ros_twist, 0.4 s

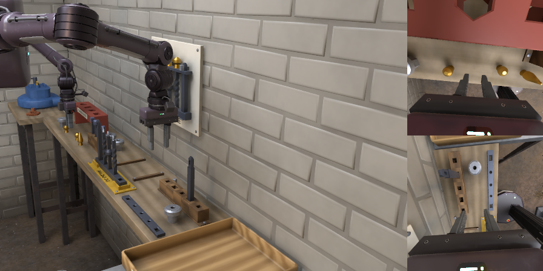R 492 -320 1031, -1 2 -100, -99 -16 1, 41. L 282 500 879, -1 0 -100, 18 -98 0, 29. Base. Camera 159 -1477 1458, 37 88 -31, 93 -38 3

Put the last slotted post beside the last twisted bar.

right_twist: {linear: {x: 0.144, y: -0.157, z: 0.006}, angular: {x: -0.02, y: -0.01, z: 0.00}}
right_gripper: {position: 0.041}
left_twist: {linear: {x: 0.000, y: 0.000, z: 0.000}, angular: {x: 0.00, y: 0.00, z: 0.00}}
left_gripper: {position: 0.029}
cmd_vel: {linear: {x: 0.000, y: 0.000}, angular: {z: 0.000}}
